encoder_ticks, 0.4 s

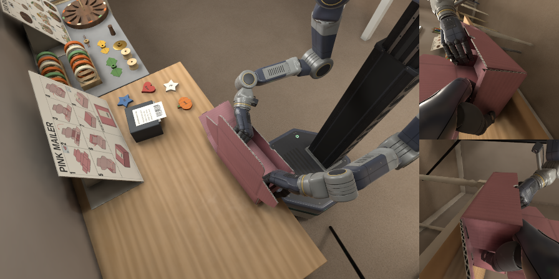R joints 53 -5 -45 96 59 -62 -138, 492 -92 34, 82 13 -55, -10 99 8, 0, tips 16 42 124, 21 55 125, 3 53 125, -12 53 122, -27 59 108. L joints 31 5 -31 101 37 -73 -99, 479 122 32, 56 7 -82, -6 100 5, 5, tips 15 -44 122, 20 -64 124, 4 -64 125, -13 -64 121, -27 -65 109. Torso joints 598. Base. Camera 728 247 832, -21 -44 -87, -87 50 -5
2648,1994,1540,3137,2715,1345,476,0,16,42,124,21,55,125,3,53,125,-12,53,122,-27,59,108,2404,2109,1691,3195,2468,1217,923,5,15,-44,122,20,-64,124,4,-64,125,-13,-64,121,-27,-65,109,598,0,0,2048

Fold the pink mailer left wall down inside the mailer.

2649,1994,1541,3123,2729,1351,455,0,17,55,120,20,45,121,5,45,122,-12,51,121,-27,60,109,2444,2105,1726,3129,2634,1200,741,0,17,-51,119,20,-62,124,4,-63,124,-13,-63,121,-27,-66,109,598,0,0,2048
